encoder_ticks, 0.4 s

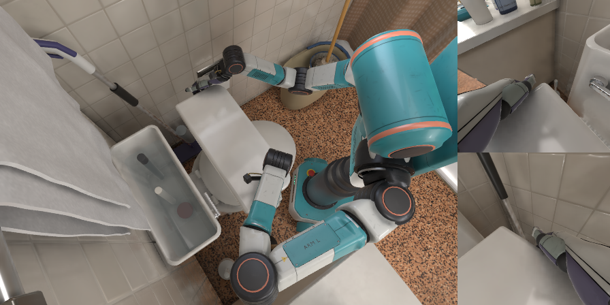R joints 39 19 -12 105 30 -90 64, 627 -141 254, 4 62 -78, 84 -44 -31, 0, tips 54 100 78, 23 81 108, 4 66 109, -12 58 100, -30 54 90. L joints 106 44 -115 142 -104 101 53, 368 200 252, 42 -3 -91, 54 -79 28, 0, tips 54 -100 78, 22 -74 107, 5 -63 107, -12 -59 102, -31 -61 93. Torso joints 195. Camera 426 351 1177, 6 -32 -95, -98 -20 0
2497,2262,1915,3245,2384,1022,2781,0,54,100,78,23,81,108,4,66,109,-12,58,100,-30,54,90,3251,2551,736,3662,864,3199,2649,0,54,-100,78,22,-74,107,5,-63,107,-12,-59,102,-31,-61,93,195

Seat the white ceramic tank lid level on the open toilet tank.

2664,2230,1890,3177,2389,932,2798,0,54,100,78,23,76,107,5,62,107,-12,57,99,-30,52,89,3443,2585,756,3613,1038,3205,2510,0,54,-100,78,22,-70,105,5,-61,105,-11,-57,101,-30,-58,91,199
